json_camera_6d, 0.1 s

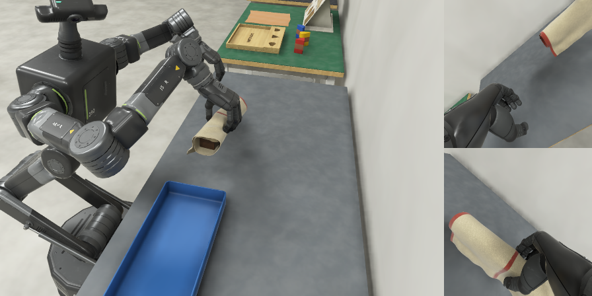R 7 -68 963, -2 80 61, 99 12 -12, 40, tips 18 7 124, 21 63 126, 4 61 127, -12 59 122, -28 56 109. L -49 -250 1277, -2 80 60, -97 -16 18, 37, tips 15 -21 124, 21 -73 126, 4 -73 125, -12 -72 122, -28 -75 109. Base. Camera 690, 3 -80 -60
{"right": {"position": [0.007, -0.068, 0.963], "rotation": [0.170, -0.593, 0.787, 0.985, 0.121, -0.121], "gripper": 0.040, "thumb": [0.018, 0.007, 0.124], "index": [0.021, 0.063, 0.126], "middle": [0.004, 0.061, 0.127], "ring": [-0.012, 0.059, 0.122], "little": [-0.028, 0.056, 0.109]}, "left": {"position": [-0.049, -0.250, 1.277], "rotation": [-0.237, 0.577, -0.781, -0.971, -0.160, 0.176], "gripper": 0.037, "thumb": [0.015, -0.021, 0.124], "index": [0.021, -0.073, 0.126], "middle": [0.004, -0.073, 0.125], "ring": [-0.012, -0.072, 0.122], "little": [-0.028, -0.075, 0.109]}, "base": [0.000, 0.000, 0.000]}

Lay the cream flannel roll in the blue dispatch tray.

{"right": {"position": [-0.003, -0.038, 0.916], "rotation": [0.169, -0.593, 0.787, 0.985, 0.121, -0.121], "gripper": 0.025, "thumb": [0.016, 0.032, 0.121], "index": [0.021, 0.053, 0.123], "middle": [0.004, 0.051, 0.123], "ring": [-0.012, 0.056, 0.121], "little": [-0.028, 0.056, 0.109]}, "left": {"position": [-0.049, -0.250, 1.277], "rotation": [-0.237, 0.577, -0.781, -0.971, -0.160, 0.176], "gripper": 0.037, "thumb": [0.015, -0.021, 0.124], "index": [0.021, -0.073, 0.126], "middle": [0.004, -0.073, 0.126], "ring": [-0.012, -0.072, 0.122], "little": [-0.027, -0.074, 0.109]}, "base": [0.000, 0.000, 0.000]}
